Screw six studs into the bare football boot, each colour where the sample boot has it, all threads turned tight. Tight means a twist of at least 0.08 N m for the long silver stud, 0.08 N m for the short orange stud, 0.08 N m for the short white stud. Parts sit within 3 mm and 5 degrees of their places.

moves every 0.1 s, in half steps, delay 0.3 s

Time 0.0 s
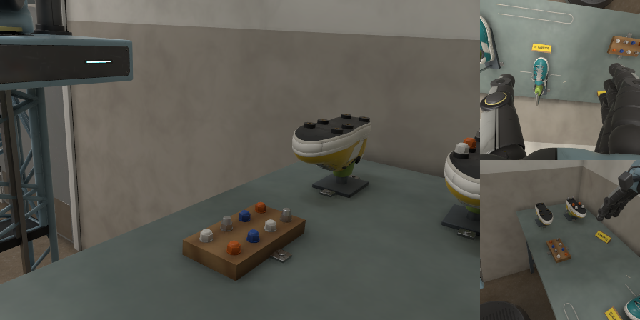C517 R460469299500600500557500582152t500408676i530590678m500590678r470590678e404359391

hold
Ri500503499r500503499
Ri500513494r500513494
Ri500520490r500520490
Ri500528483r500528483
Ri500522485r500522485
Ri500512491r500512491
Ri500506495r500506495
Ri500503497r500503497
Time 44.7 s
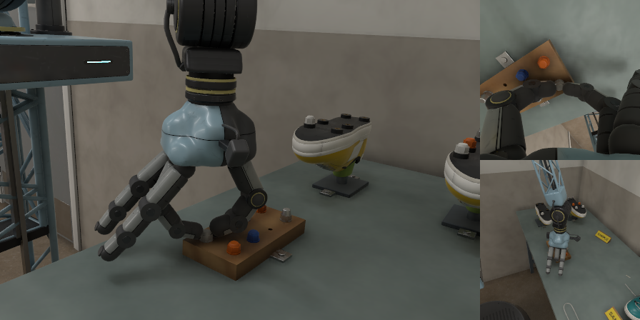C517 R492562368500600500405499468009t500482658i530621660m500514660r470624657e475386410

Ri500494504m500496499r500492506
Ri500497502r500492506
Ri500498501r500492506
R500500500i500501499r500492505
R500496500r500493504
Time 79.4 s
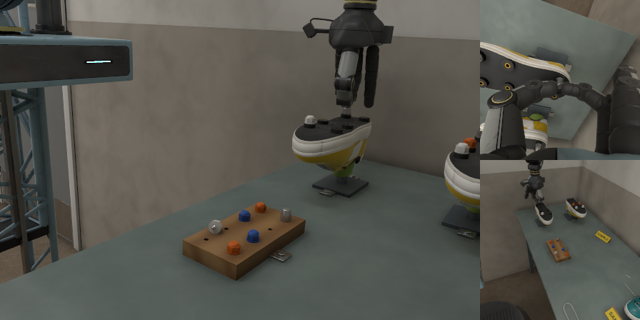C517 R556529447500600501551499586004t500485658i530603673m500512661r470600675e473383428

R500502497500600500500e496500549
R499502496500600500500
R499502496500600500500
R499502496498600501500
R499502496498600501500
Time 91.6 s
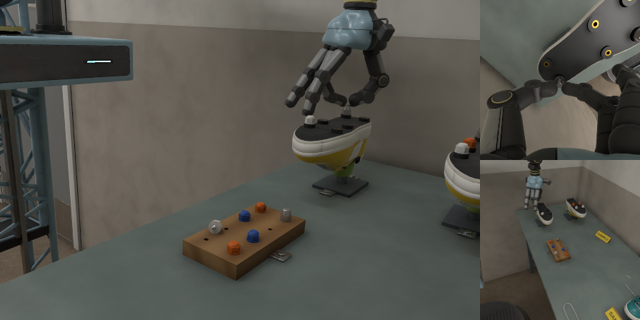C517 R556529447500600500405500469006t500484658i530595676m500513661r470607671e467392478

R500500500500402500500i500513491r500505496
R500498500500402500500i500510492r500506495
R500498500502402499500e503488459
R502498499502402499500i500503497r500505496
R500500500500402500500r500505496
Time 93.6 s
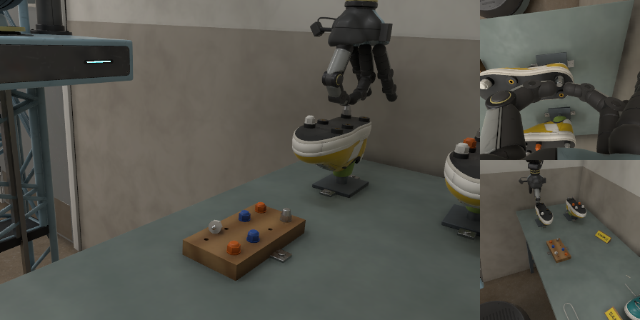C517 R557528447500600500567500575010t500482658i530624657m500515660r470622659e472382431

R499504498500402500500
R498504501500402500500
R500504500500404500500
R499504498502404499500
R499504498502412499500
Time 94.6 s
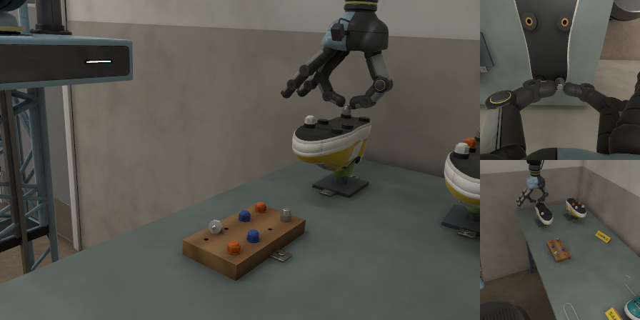C517 R556530447500600500423500564010t500482658i530624657m500515660r470622659e476387409

R498500501500504500500t500505500m500495500
R498500501500508500500
R500500500500514500500t500505500m500495500
R500500500500532500500t500502498m500496498
R500502500500552500500t500507495i500495504m500488493r500500499
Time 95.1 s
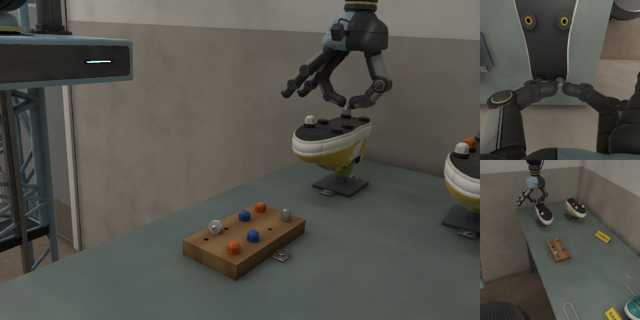C517 R556530447500600500424500565005t500484658i530624657m500513660r470622660e476387409

R500502500500574500500t500512492i500493506m500480487r500496503
R500502500500590500500t500514491i500492506m500478485r500493505
R500502500500598500500i500492506m500477485r500494504
R500500500501600502500t500514491i500492506r500496503
R502500499501600502500i500492505
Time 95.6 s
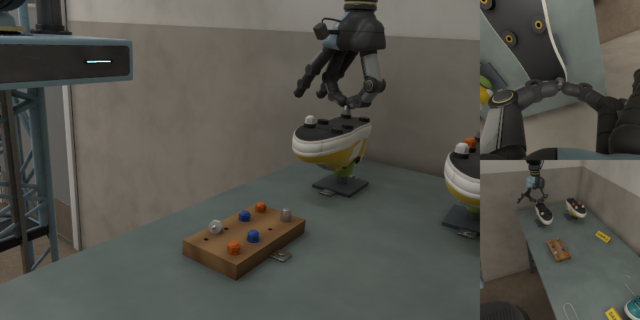C517 R556530447500600500461500592004t500485659i530619661m500512661r470616665e475385414

R502502499498598501500i500492505r500501499
R502500499498598501500i500492505e495494552
R502500499500598500500i500492505
R502502499500598500500i500492505
R500502497500598500500i500491504
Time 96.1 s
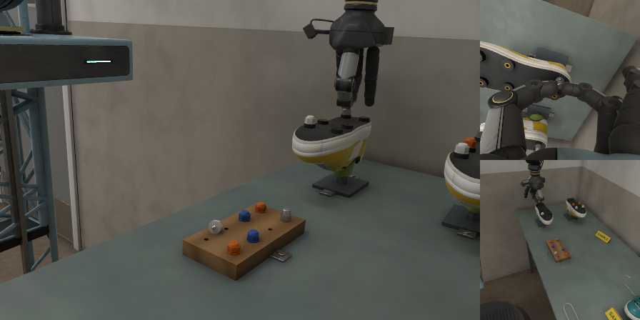C517 R556530447500600500550500586004t500485659i530607669m500512661r470607671e473383426

R500502497500598500500
R500502497500598500500
R500502497500598500500
R500500497500598500500
R500502497500600500500
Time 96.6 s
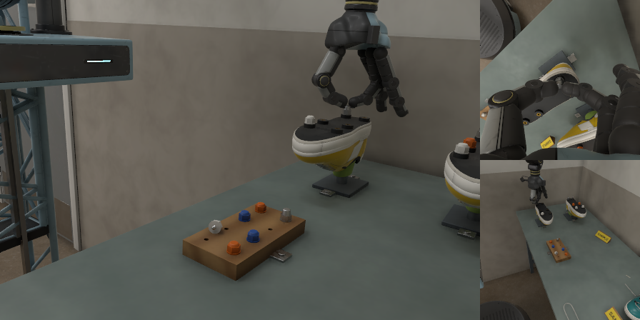C517 R557530447500600500599500512004t500485659i530595676m500512661r470603673e472382438

R500502497500600500500
R499502496498598501500e494508551
R498502497498598501500
R498502497500598500500
R498502497500598500500
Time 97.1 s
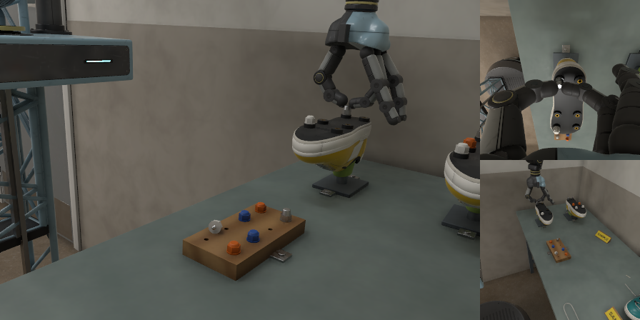C517 R557530447500600501569500428004t500485659i530595676m500512661r470603673e471383449

R498502497500598500500
R499502498498598501500
R499502498498598501500
R499502498500598500500e495520552
R499502498500598500500
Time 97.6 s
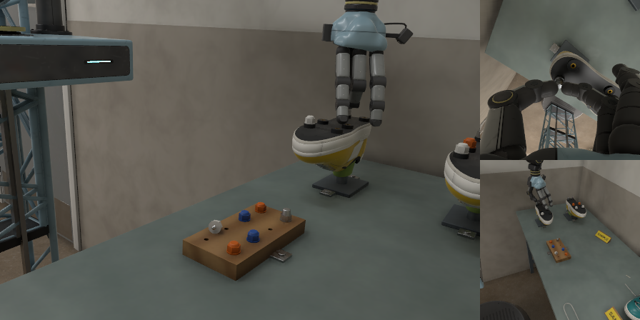C517 R557530447500600501485501401004t500485659i530595676m500512661r470603673e469385461

R497502500501598502500
R499502498501592502500
R499502498498580501500
R500502500498564501500
R500502500500548500500
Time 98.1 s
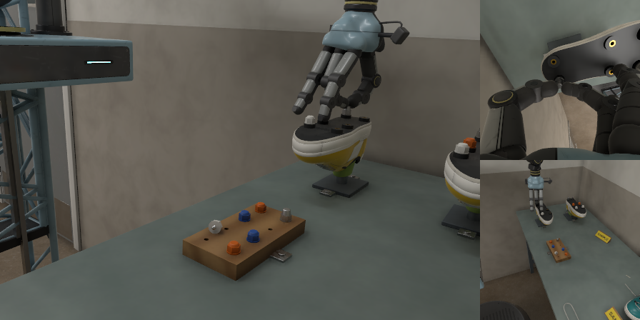C517 R556530447500600501413500452004t500485659i530596675m500512661r470603673e468390474

R500502500500530500500
hold
hold
Ri500499501m500478485
Rt500507496m500489494r500502499
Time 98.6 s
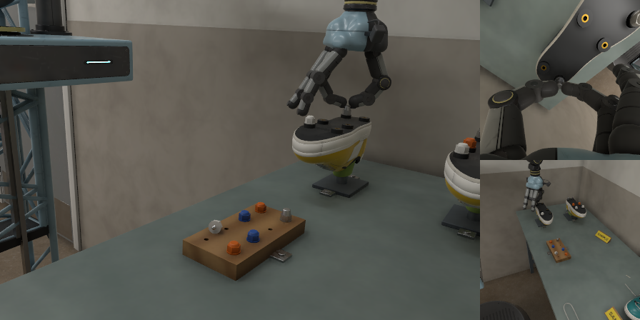C517 R556529447500600500400500496004t500485659i530595675m500512661r470603673e467394481

Rt500499500i500500499m500499500r500501500
Ri500500499m500501500
Rt500499500
Rt500498500i500501500m500502500r500499501
Ri500504499m500502500r500501499
Rt500495500i500507497m500506500r500505497
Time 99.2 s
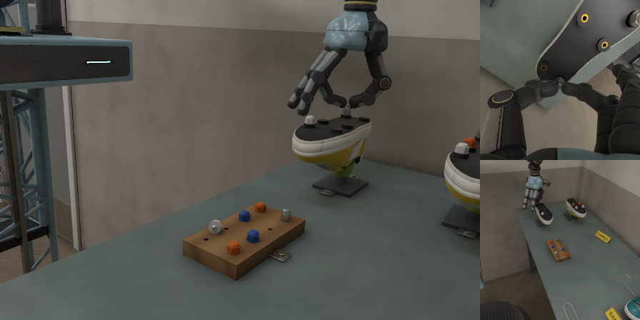C517 R556530447500600500400500495005t500485659i530595675m500513661r470603673e468394481

Rt500492500i500514493m500508500r500513491
Rt500491499i500516490m500509499r500516489
Rt500494499i500516490r500511491
Ri500513491r500509492
Ri500509493m500501500r500507494
Ri500507494
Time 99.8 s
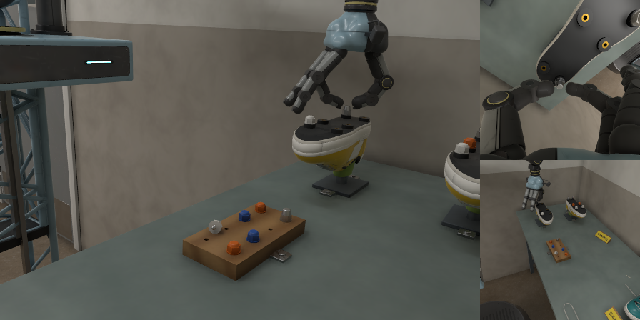C517 R556530447500600500400500495020t500477658i530608669m500521661r470614666e468394481

hold
R499498498r500501499
hold
R500496500
R500494500
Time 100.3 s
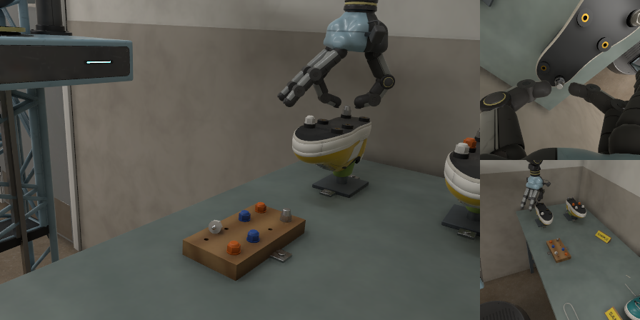C517 R556530447500600500400500495026t500474658i530623658m500524660r470624657e468394481

R495486497500492500500
R488478489500480500500
R480474478496462501500
R468474466494444502500
R460478460491430505500e475464471
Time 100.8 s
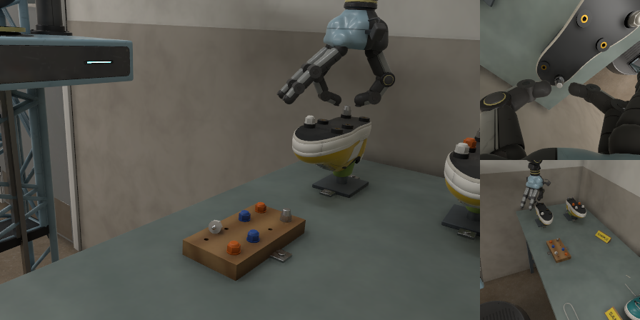C517 R556528447500600500400500493026t500474658i530624657m500524660r470625657e467393481

R455484456489424506500e476466473
R455490459489422509500
R454492458490422510500
R454492455489422512500
R454492455490422513500
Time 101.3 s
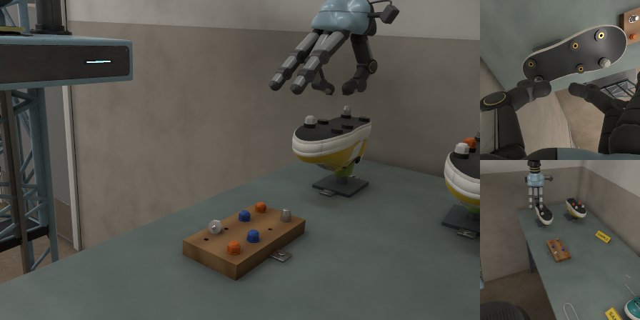C517 R546522437499600493422494438026t500474658i530624657m500524660r470625657e459382471

R454492458490424516500
R455492456490426516500i500501500
R452498456489428519500
R451504452489432519500
R453512450488438520500
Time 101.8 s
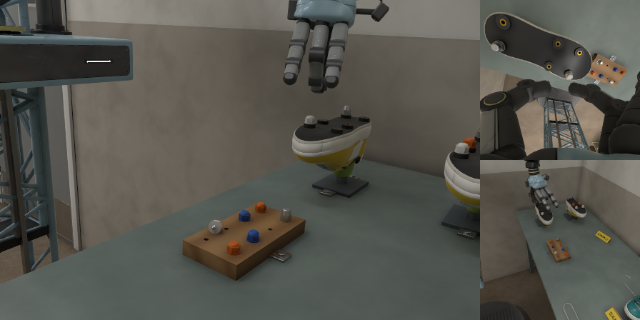C517 R535520426496598483477483404026t500474658i530624657m500524660r470625657e454376463

R451516447488444520500
R448522447486448521500
R449526446485450522500
R449526446485452522500
R449526446486452524500
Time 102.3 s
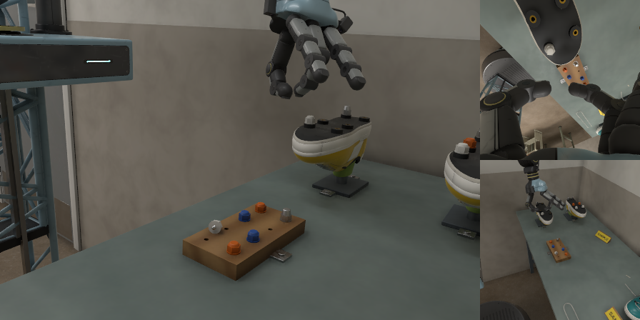C517 R522522413494595470540475412026t500474658i530625657m500524660r470625657e451372458

R446526445487452526500
R449528446487454528500
R453532448486458527500
R456540448487464526500
R467552452488476520500
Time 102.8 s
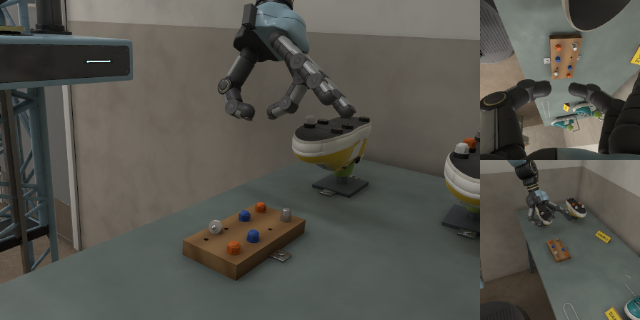C517 R508529398491589455580480444026t500474658i530625657m500524660r470625657e454373458

R479564458486486511500
R487572464487494506500
R489574467488498504500
R492566471491500502500
R495552478
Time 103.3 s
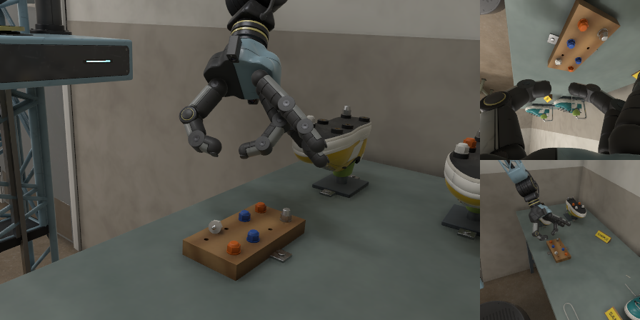C517 R498541384488581443595493470026t500474658i530625657m500524660r470625657e466385466

R497530487499500498500
hold
R499502498
hold
hold
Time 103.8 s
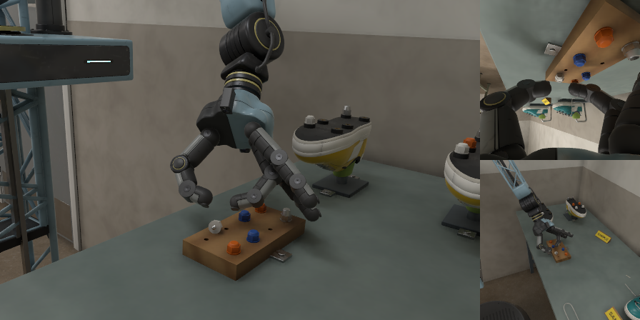C517 R496557377486577437596493471026t500474658i530625657m500524660r470625657e481404475

R499510493500502500500
R497522487500504500500t500502499i500499501m500496498r500498502
R498524484t500501500i500500499m500499500r500499500
R497518487t500501500i500499500m500498500
R497510492t500504499i500497503m500495498r500496503
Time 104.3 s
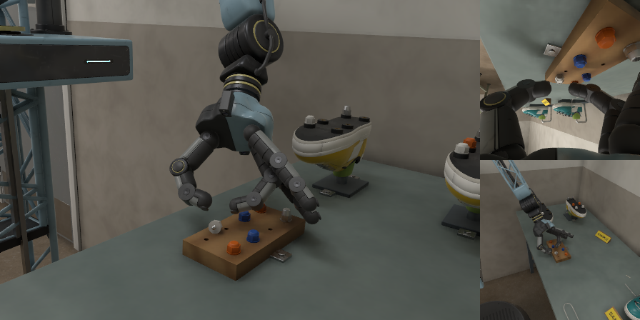C517 R496557377486577437595493471026t500474658i530625657m500524660r470625657e482405475

Rt500500501i500501499m500500501r500502499
Rt500502499i500498502m500497499r500500501
Rt500500501i500501499m500502502r500502498
Rm500499501
Rt500504501m500496501
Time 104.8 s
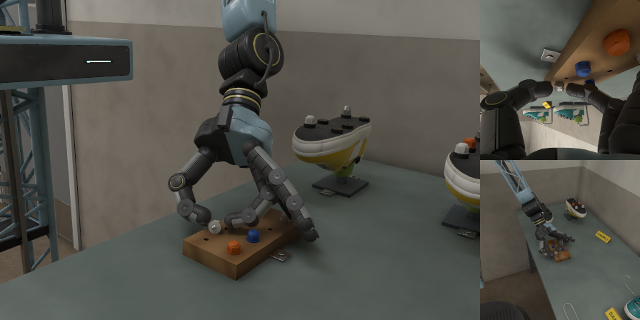C517 R496561374486577437595493470020t500476657i530623659m500520659r470624658e486410475

Rt500505500i500503497
Rt500505500m500495500
Rt500504500m500495500
Rt500504500m500495500
Rt500499499m500499499
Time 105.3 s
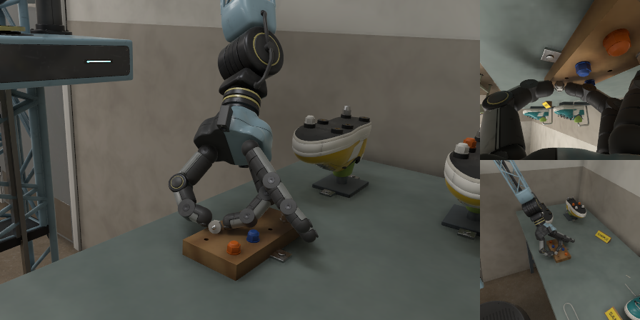C517 R496561374486577437595493470015t500479658i530623659m500517660r470619662e486410475

Rt500500498i500501499m500497497r500503497
Ri500499501r500501499
Rt500503499i500498502m500496499r500499500
Ri500498502
Rr500501499
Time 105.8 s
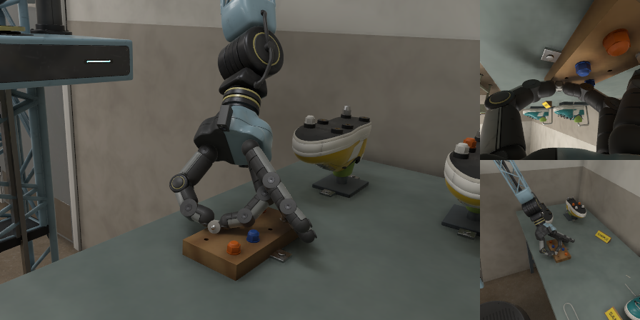C517 R496561374486577437595493470010t500481658i530621660m500514660r470619662e486410475

R500498500t500502499i500498501
R501490507e490486497
R502480516e480474498
R506468526e470462498
R506462531e465452492
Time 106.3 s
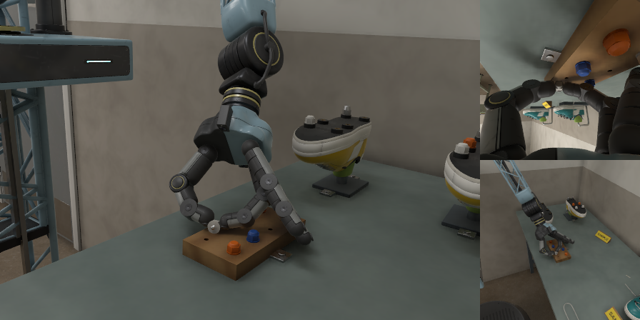C517 R496561374486577437595493470010t500481658i530616664m500514661r470613667e486409475

R504466525511498501500e467436452
R503474513522496505500e472426407
R500486500528494506500e480434391
R498496494528494503500e485448394
R497500492528494503500e488460398
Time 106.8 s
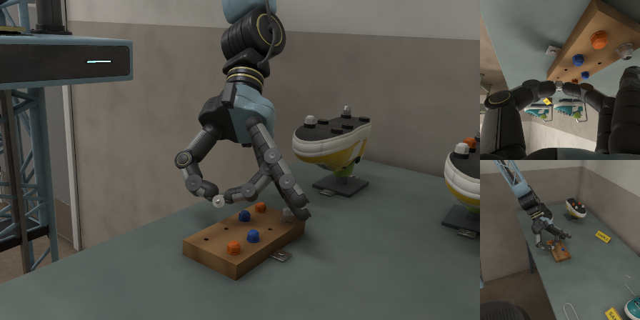C517 R497553381486580441595495471010t500481658i530611668m500514661r470613667e477394465

R497500490528494503500e486464396
R497500490528494503500e484468396
R498500491527496502500e482474400
R498500491525496503500e480480404
R495500491525494503500e478482405
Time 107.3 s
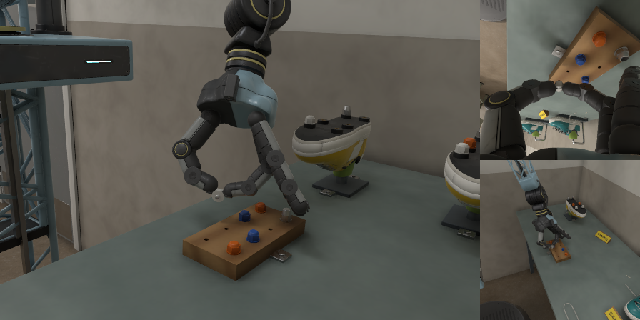C517 R496552380485591462597506477010t500481658i530611668m500514661r470613667e473383440

R495502491527494502500e479486407
R495502491526494500500e479490409
R495502491527494499500e479494412
R495502491527494499500e478498415
R495502491528494500500e479502419
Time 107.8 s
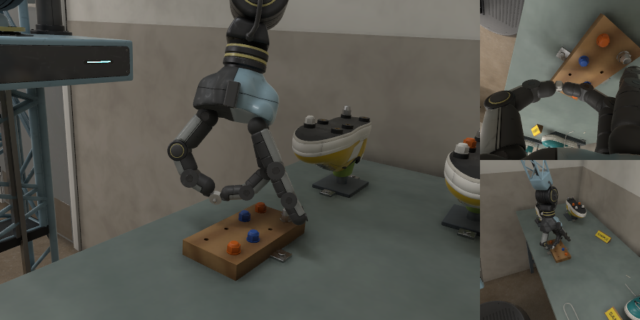C517 R495553379484597480598512483010t500481658i530611668m500514661r470613667e469380421

R497502492528494500500e483508424
R497504490530494499500e483512421
R493504488534492498500e484518416
R493506488539490497500e488524415
R494506487545490495500e496534414
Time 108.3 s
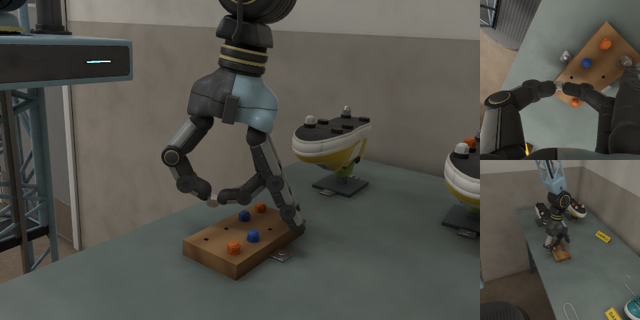C517 R494553377485599505599515494010t500481658i530611668m500514661r470613667e463380396

R493508485552488495500e505548409
R491510482558488492500e515562409
R491510482561488490500e512576399
R492512483558488490500e501582389
R490516485549492491500i500505496m500496497r500504497e495582394
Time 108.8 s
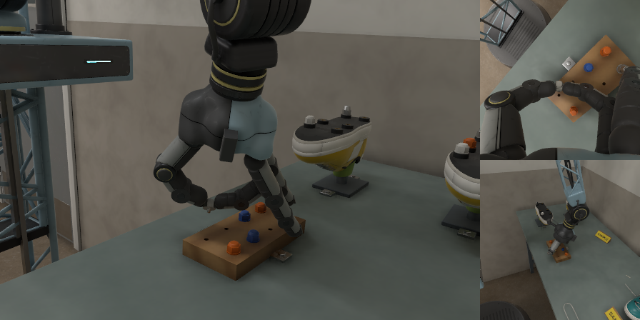C517 R493554375486592537599512508010t500481658i530611668m500514661r470613667e462387379

R491518489538496493500e497570418
R495518497522498495500
R498516501
hold
R500504500
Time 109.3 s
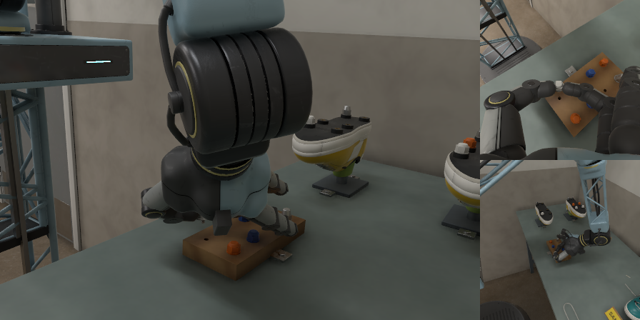C517 R491557372488566574598496520010t500481658i530611668m500514660r470615665e463408352

R500502500
hold
hold
R504500489
R508500481
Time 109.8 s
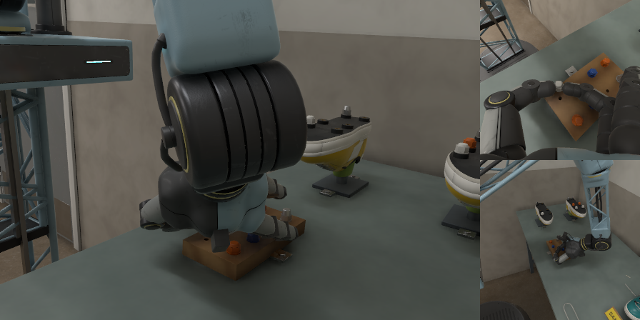C517 R491559372488565575598495520010t500481658i530611668m500514660r470616665e464409352

R509504480
R507506487
R503506495
R502506499
R500508500
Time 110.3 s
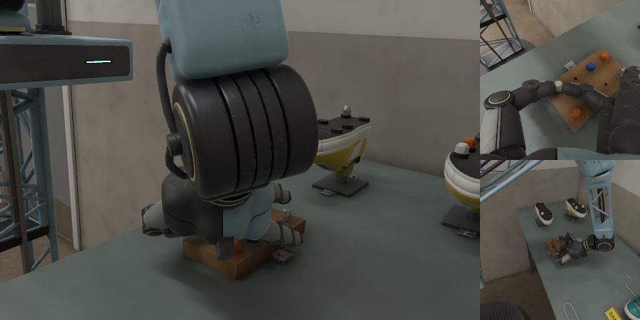C517 R492560369488565575598495520010t500481658i530611668m500514660r470616665e464410351

R500508500
R498506501
R498506501
R500504500
hold
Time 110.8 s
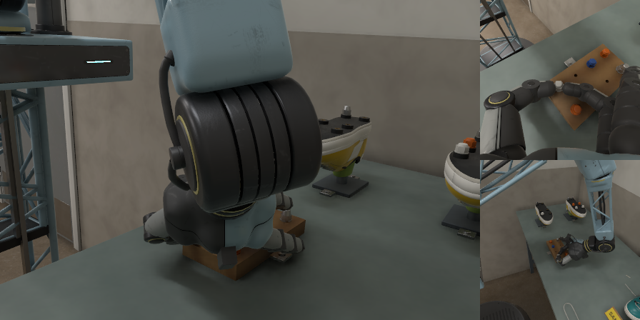C517 R493562368488565575598495520010t500481658i530611668m500514660r470616665e465412350

hold
Rt500501500i500503498m500498499r500501500
Rt500501500i500501500m500499500r500501500
Rt500499500m500501500
hold
Rt500498500m500502500r500499501
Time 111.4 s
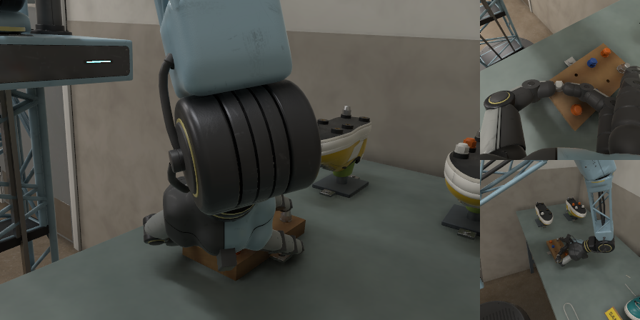C517 R493562368488565575598496520010t500481658i530612668m500514660r470615665e465413349

Rt500497500m500502500
Rt500493501i500501500m500506500
Rt500491501i500507495m500507500r500505496
Rt500491502i500509493r500507494
Rt500493501i500506495
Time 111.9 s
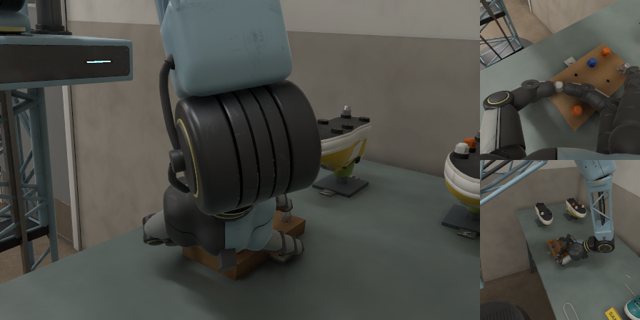C517 R493562368488565575598496520013t500480657i530612667m500516660r470616665e465413350

Ri500506495m500501500r500505496
Ri500505496r500505496
Rt500497502
Rt500498502i500502498
Ri500502498r500502498
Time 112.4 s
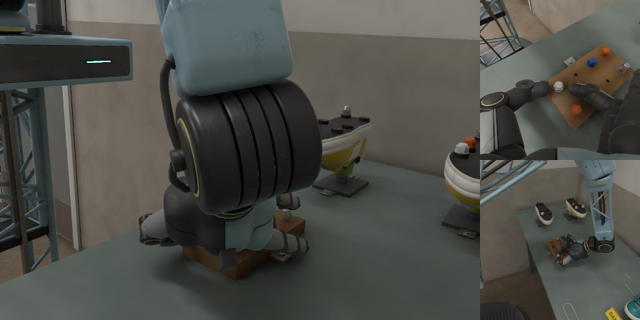C517 R493562368488565575598496520027t500472657i530623659m500523660r470623659e465413350

Rt500499502
R498498501t500500502i500503497
R498490501
R498482501496502501500
R500476500491504502500t500503499
R501476502477508503500
R500482503458516508500t500503499i500504496
R498484504443522509500
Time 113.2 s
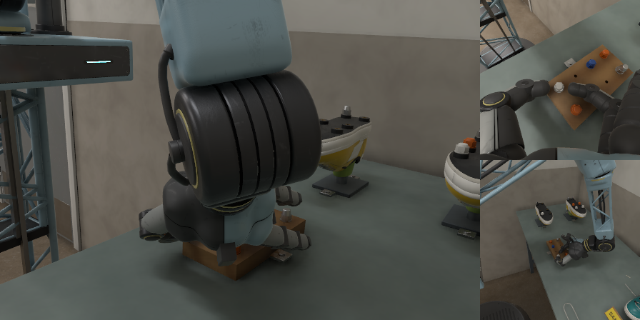C517 R492560368488565575598496519028t500472659i530622659m500523660r470623659e464411351

R500486503439524507500
R498488501440526504500
R498490501440528502500e489430611
R500492503443526499500e485446594
R500494503452522497500e494462579
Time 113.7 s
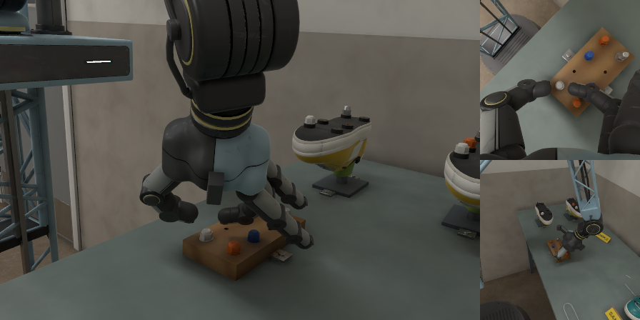C517 R493556368493588547600507503025t500475658i530622659m500523660r470623659e462391372

R500498503462518497500
R500504503478510497500
R501510502
hold
hold
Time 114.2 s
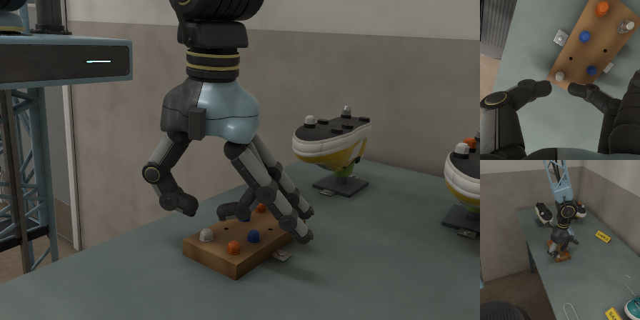C517 R492555368499600504598502478024t500475658i530622659m500523660r470623659e461379395

R500500503
hold
R500504500t500501500i500503498m500498500r500502498
R500516503500504500500t500500499m500499500
R500528503500508500500t500503498i500501499m500495498r500501499
